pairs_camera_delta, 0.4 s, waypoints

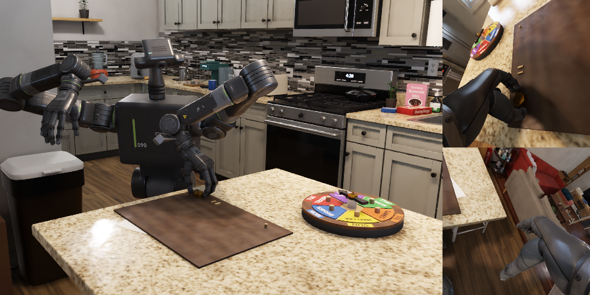R -470 -34 1359, -1 97 24, -20 23 -95, 96, tips 15 -12 123, 21 106 124, 4 106 125, -13 107 122, -28 104 102. L -70 134 1392, -1 97 23, -87 -12 47, 43, tips 15 -17 125, 23 -76 125, 6 -76 125, -10 -40 66, -22 -39 60. Base. Camera 484, 1 -97 -23

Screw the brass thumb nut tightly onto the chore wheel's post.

R: position x=+1 y=-1 z=+0 rotation rx=-0.1 ry=+0.0 rz=+0.0 | L: position x=+0 y=+3 z=+1 rotation rx=+0.2 ry=-0.5 rz=-0.3 grip=-2 thumb thumb_x=+0 thumb_y=-3 thumb_z=+0 index index_x=+0 index_y=+2 index_z=+0 middle middle_x=+0 middle_y=+2 middle_z=+0 ring ring_x=+0 ring_y=-1 ring_z=-1 little little_x=+0 little_y=+0 little_z=+0 | base forward=+0 left=+0 turn_left=+0.0
